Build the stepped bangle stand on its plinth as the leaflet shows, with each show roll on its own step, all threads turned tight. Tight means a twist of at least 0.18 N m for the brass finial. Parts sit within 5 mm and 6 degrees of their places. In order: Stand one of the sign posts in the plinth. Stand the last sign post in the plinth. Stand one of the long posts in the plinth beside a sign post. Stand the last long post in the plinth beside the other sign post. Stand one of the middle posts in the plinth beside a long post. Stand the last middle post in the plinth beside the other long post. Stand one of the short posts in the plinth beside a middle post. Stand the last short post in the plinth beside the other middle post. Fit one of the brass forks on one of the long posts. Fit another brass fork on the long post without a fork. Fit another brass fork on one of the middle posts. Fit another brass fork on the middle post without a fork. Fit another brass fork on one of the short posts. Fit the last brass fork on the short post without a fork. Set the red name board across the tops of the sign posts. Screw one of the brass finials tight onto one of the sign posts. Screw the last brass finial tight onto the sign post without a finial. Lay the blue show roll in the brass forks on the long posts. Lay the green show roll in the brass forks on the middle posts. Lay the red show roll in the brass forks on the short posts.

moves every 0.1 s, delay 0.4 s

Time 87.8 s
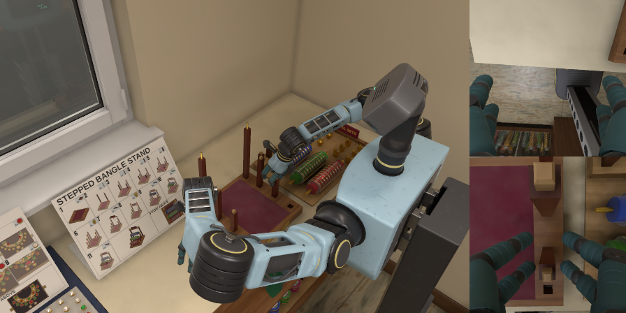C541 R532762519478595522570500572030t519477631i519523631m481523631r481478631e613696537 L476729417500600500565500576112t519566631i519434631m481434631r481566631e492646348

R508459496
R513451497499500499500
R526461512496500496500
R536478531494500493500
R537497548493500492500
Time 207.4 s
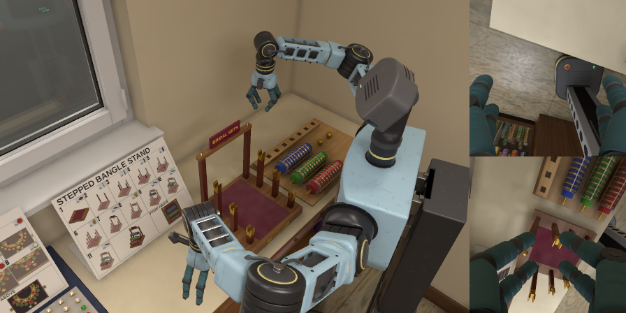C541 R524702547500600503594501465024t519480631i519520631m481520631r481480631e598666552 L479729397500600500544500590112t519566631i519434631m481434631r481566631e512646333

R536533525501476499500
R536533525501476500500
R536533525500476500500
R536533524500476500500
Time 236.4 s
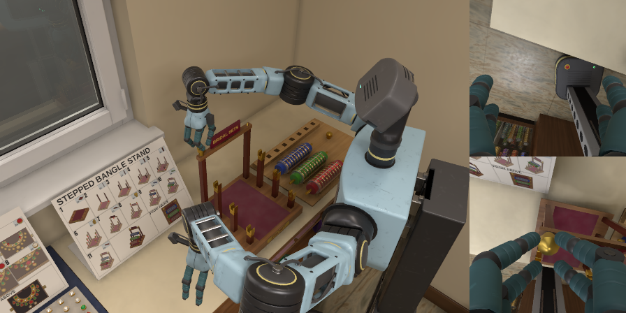C541 R471707501500600500544500590014t519485631i519515631m481515631r481486631e545665518 L479729396500600500544500590112t519566631i519434631m481434631r481566631e512646333

R502500501499434500500
R502500501500433500500
R502501501500437501500
R502509500500455500500
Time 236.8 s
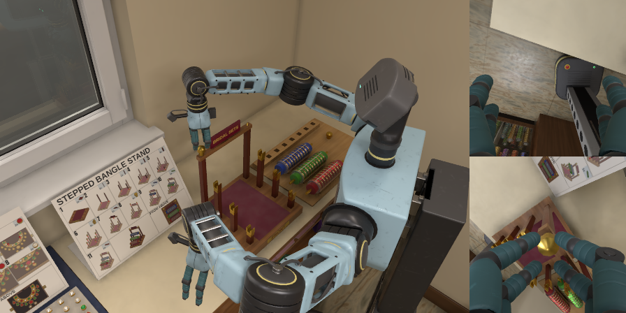C541 R471707501501600500469500595014t519485631i519515631m481515631r481486631e545665517 L479729396500600500544500590112t519566631i519434631m481434631r481566631e512646333

R503517500500476500500
R503516500
R502509501
hold
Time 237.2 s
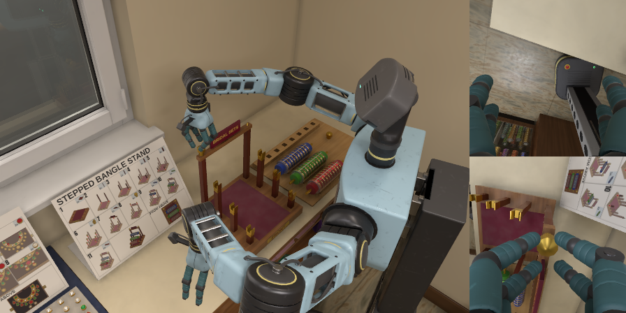C541 R471708501500600500412500548014t519485631i519515631m481515631r481486631e545666518 L479729396500600500544500590112t519566631i519434631m481434631r481566631e512646333

hold
hold
Rt500504500i500496500m500495500r500504500
hold
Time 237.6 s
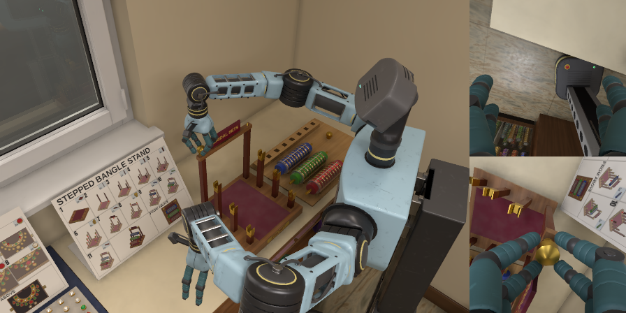C541 R471712501500600500407500536014t519485631i519515631m481515631r481486631e545668519 L479729396500600500544500590112t519566631i519434631m481434631r481566631e512646333

Rt500504500i500496500m500495500r500504500
Rt500504500i500496500m500495500r500504500
Rt500504500i500496500m500495500r500504500
Rt500500501i500495500m500499500r500505500
Rt500499500i500501500r500505500
Rt500502499i500498499m500496499r500502499
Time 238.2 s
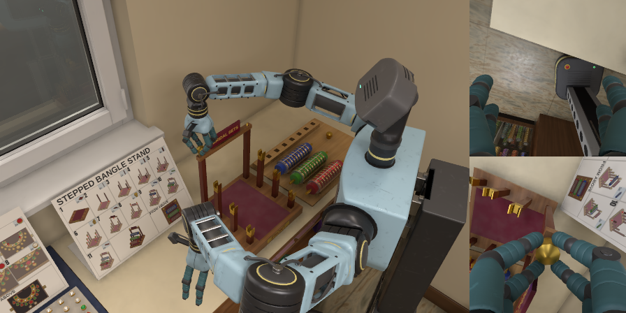C541 R471712501501600500407500536007t519488631i519512631m481511631r481489631e545668519 L479729396500600500544500590112t519566631i519434631m481434631r481566631e512646333

Rt500506498i500493497m500491497r500506497
Rt500509496i500487494m500486494r500511494
R502500500500511500500t500506497i500490496m500490495r500508496
R502500500500532500500m500490495r500508496
R502499500500551500500t500505499i500492497
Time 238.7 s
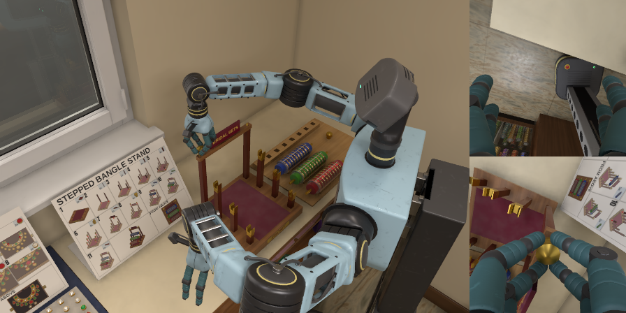C541 R471712501501600500407500536004t519490631i519510631m481509632r481492631e545668519 L479729396500600500544500590112t519566631i519434631m481434631r481566631e512646333

R502499501500561501500t500505498i500492496r500509496
R502499501500565501500t499506498i500490496m500489495r500510496
R502499501500566500500t499507497i500489495m500487494r500512495
R502499500500566500500
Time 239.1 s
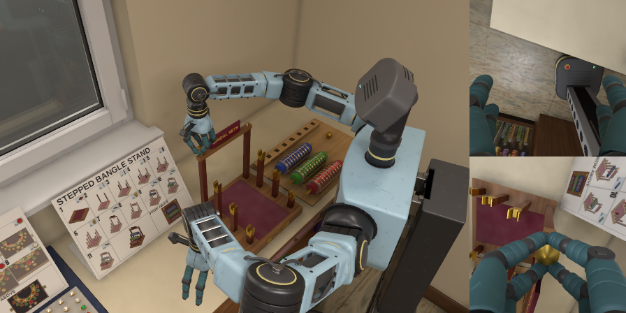C541 R471712501501600500416501554000t519493630i519507630m481506631r481493630e545668519 L479729396500600500544500590112t519566631i519434631m481434631r481566631e512646333

R502499500500566500500
R502499500500566500500
R502499501500567500500
R502499501501567500500
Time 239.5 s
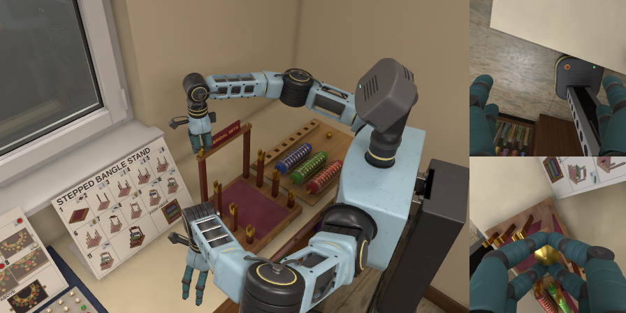C541 R471712501501600500476500597000t519493630i519506630m481506631r481493630e545668519 L479729396500600500544500590112t519566631i519434631m481434631r481566631e512646333

R502500501501567500500
R502499500501566500500e501496498
R502499500500566500500
R502499500500566500500
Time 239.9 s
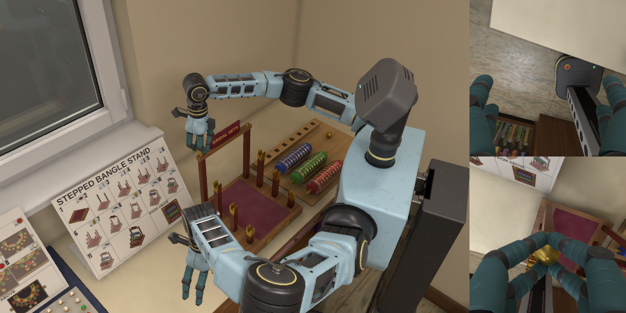C541 R471712501501600499550500586000t519493630i519506630m481506631r481494631e545668519 L479729396500600500544500590112t519566631i519434631m481434631r481566631e512646333

R502499501500566500500
R502500501500566500500
R503500500500566500500
R503499500500567500500
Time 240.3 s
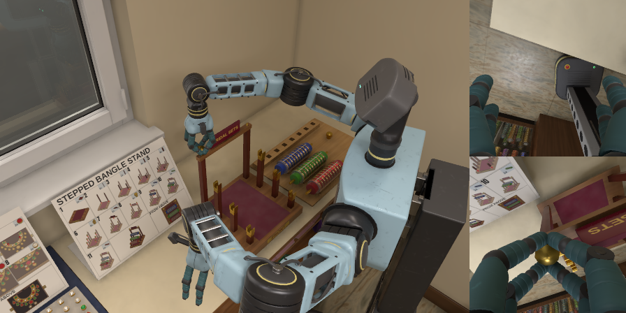C541 R471712501500600500596500527000t519493630i519506630m481506631r481494631e545667519 L479729396500600500544500590112t519566631i519434631m481434631r481566631e512646333

R502499500500567500500
R501499501500566500500
R502499501500566499500
R502499501500566499500
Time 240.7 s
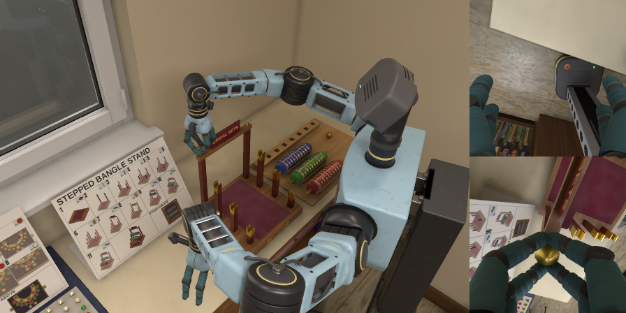C541 R471712501500600500588500452000t519493630i519506630m481506631r481494631e545666519 L479729396500600500544500590112t519566631i519434631m481434631r481566631e512646333

R502499500500566500500
R502499500500566500500
R503499500500566500500
R503500501500567500500
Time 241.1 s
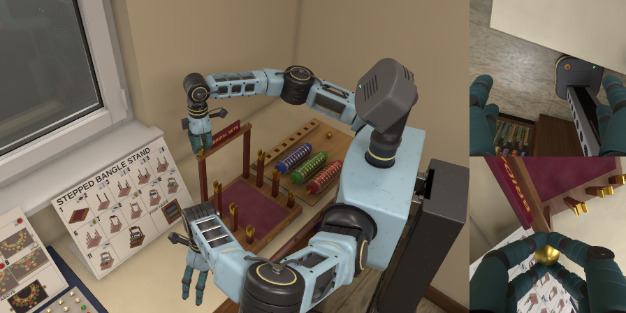C541 R471712501500600500529500404000t519493630i519506630m481506631r481494631e545666519 L479729396500600500544500590112t519566631i519434631m481434631r481566631e512646333

R502500501500567500500
R502499501500555500500
R502499500500534500500
hold
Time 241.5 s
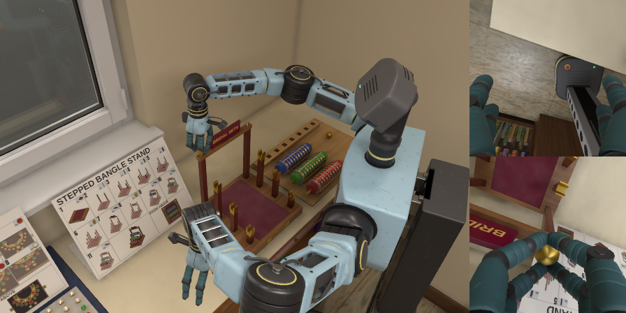C541 R471712501500600500455500411000t519493630i519506630m481506631r481494631e545665519 L479729396500600500544500590112t519566631i519434631m481434631r481566631e512646333

hold
hold
hold
hold
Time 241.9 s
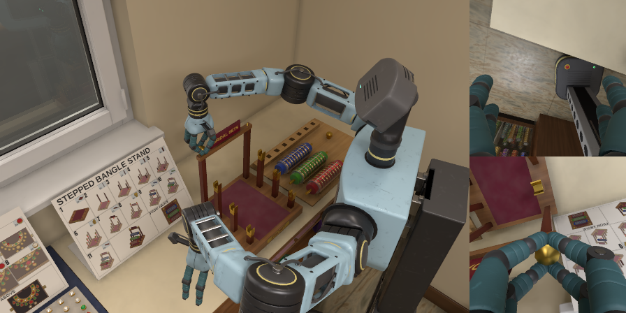C541 R471713501500600500414500450000t519493630i519506630m481506631r481494631e546665519 L479729396500600500544500590112t519566631i519434631m481434631r481566631e512646333

Rt500503498i500494497m500493496r500507496
Rt500497500i500502499m500502499r500498499
Rt500492501i500508501m500508500r500492500
Rt499492501i500509501m500509501r500491501
Rt499492501i500509501m500509501r500491501
Ri500504501m500504501r500494501
R502500501i500501500m500501500r500495500
R502498501r500497501
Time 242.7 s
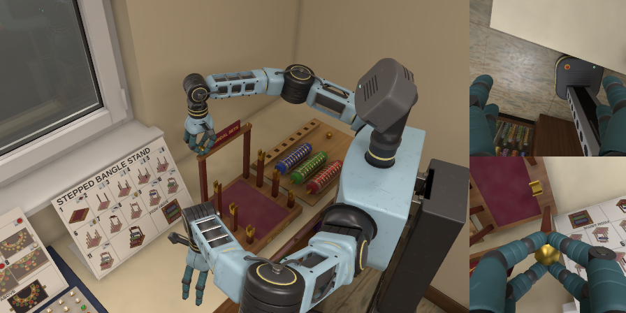C541 R471713501500600500413500451001t519491630i519508630m481508630r481492630e546665519 L479729396500600500544500590112t519566631i519434631m481434631r481566631e512646333

R502490501t500502499i500496498m500496498r500503499
R502482501500497500500t500506498i500491497m500490497r500510497
R502483500500479500500t500509497i500487495m500487495r500515495
R502490500500458500500
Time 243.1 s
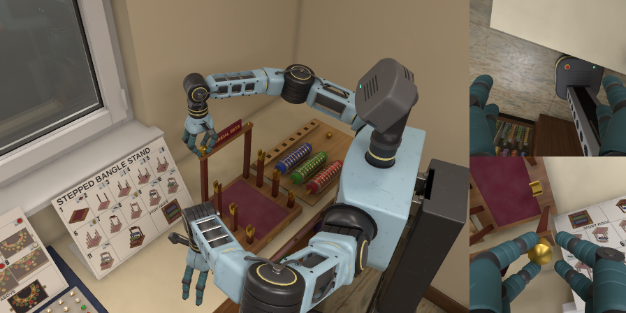C541 R471712501500600500413500451017t519483631i519516631m481515631r481484631e546665519 L479729396500600500544500590112t519566631i519434631m481434631r481566631e512646333

R502496500500443500500t500497501i500507502m500507502r500495502
R502499501500436500500t500494503i500510504r500492503
R502500501500435500500
R502500501500434500500t500498501
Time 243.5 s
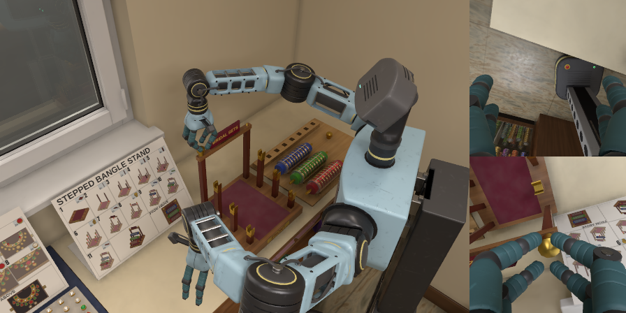C541 R471708501500600500416500446004t519488629i519509629m481508629r481490629e545663518 L479729396500600500544500590112t519566631i519434631m481434631r481566631e512646333

R502500500500434500500
R502499500500434500500
R502499500500434500500
R502499500500434500500
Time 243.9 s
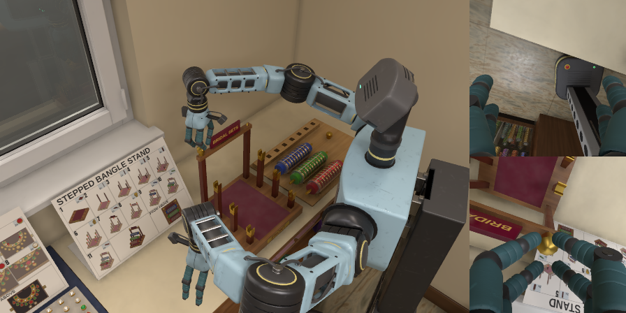C541 R471707501500600500470500405012t519485631i519513630m481513630r481487631e545663518 L479729396500600500544500590112t519566631i519434631m481434631r481566631e512646333

R502500501500433500500
R502500501499433500500
R502500500499434500500
R502499500499434500500
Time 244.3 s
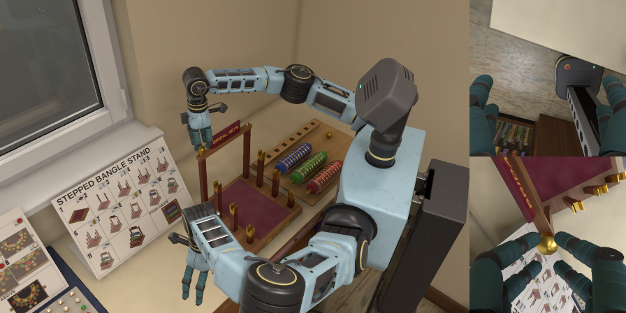C541 R471707501500600500545500411014t519485631i519515631m481514631r481485631e545664518 L479729396500600500544500590112t519566631i519434631m481434631r481566631e512646333

R502499500500434501500
R502500501500434501500
R502500501500434501500
R502500501500434500500
